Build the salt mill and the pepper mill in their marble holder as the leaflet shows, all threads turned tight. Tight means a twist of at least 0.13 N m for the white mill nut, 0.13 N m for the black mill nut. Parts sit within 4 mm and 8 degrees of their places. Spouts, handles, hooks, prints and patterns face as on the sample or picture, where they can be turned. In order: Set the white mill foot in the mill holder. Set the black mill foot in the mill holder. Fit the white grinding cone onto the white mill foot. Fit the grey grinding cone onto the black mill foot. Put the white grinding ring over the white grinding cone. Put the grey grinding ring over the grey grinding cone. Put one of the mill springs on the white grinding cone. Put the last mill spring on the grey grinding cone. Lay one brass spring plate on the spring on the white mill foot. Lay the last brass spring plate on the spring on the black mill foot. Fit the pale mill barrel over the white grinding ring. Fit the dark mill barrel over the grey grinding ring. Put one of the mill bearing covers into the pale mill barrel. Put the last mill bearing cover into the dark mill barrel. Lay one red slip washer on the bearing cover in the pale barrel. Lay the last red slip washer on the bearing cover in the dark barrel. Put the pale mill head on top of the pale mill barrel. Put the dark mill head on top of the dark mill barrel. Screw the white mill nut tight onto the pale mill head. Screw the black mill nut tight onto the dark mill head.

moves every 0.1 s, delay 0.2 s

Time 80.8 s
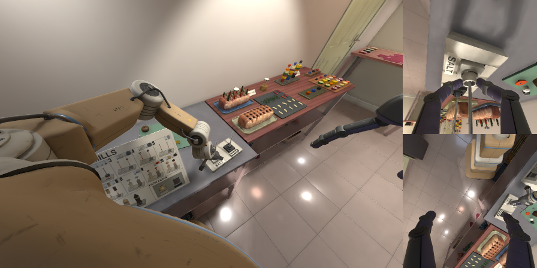C549 R579559283500600500414500550126t500426646i500574647e596487231 L516652345527585546413501550022t500519645i500480646e455557331 E530548

hold
L500499499
hold
hold
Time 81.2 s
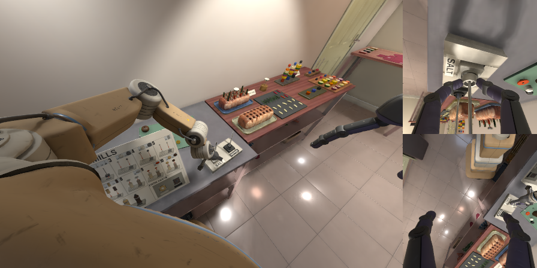C549 R579559283500600500414500550126t500426646i500574647e596487231 L515652344529585544416501555022t500519645i500480646e454557331 E530548

hold
Lt500487496i500520493
Lt500500501i500501500
L500497499t500502500i500498500
L500496499t500503499i500496499
